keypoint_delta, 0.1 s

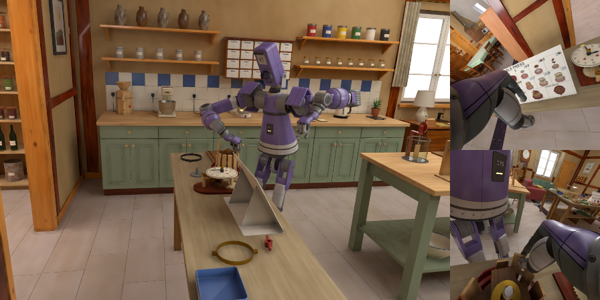R 109 613 2152, 21 93 30, 92 -9 -37, 0, tips 15 36 124, 16 55 126, 7 45 63, -11 43 55. L 419 405 1728, 0 100 0, 82 0 58, 21, tips 15 -22 124, 15 -72 125, 6 -43 74, -10 -40 66. Base. Camera 779, 1 27 96, 100 -5 0

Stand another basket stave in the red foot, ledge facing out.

R500507500499500500499500500t502513496i502486495m500499500r500500500 L500500500504501502496501497t500500500i500500500m500500500r500500499 B500500500
